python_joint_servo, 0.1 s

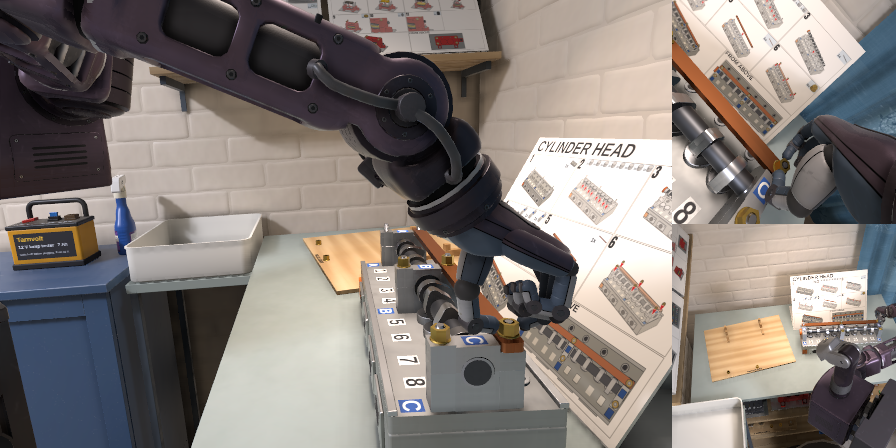R joints 77 126 -104 89 99 -29 -1, 158 -657 130, 0 0 -100, 77 -64 0, 8, tips 15 24 90, 15 53 91, 6 37 59, -8 34 53, -18 33 48. Torso joints 694. Base. Camera -168 -767 294, 73 65 -21, 65 -76 -5
arm.servo_j([1.346, 2.207, -1.822, 1.558, 1.731, -0.499, -0.011])
arm.gripper.move(0.008)
arm.move_thumb(0.015, 0.024, 0.090)
arm.move_index(0.015, 0.053, 0.091)
arm.move_middle(0.006, 0.037, 0.059)
arm.move_ring(-0.008, 0.034, 0.053)
arm.move_little(-0.018, 0.033, 0.048)
torso.move(0.694)
base.move(0.000, 0.000, 0.000)

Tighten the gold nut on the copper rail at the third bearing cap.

arm.servo_j([1.346, 2.206, -1.822, 1.557, 1.731, -0.499, -0.011])
arm.gripper.move(0.007)
arm.move_thumb(0.006, 0.026, 0.090)
arm.move_index(0.024, 0.052, 0.092)
arm.move_ring(-0.008, 0.034, 0.052)
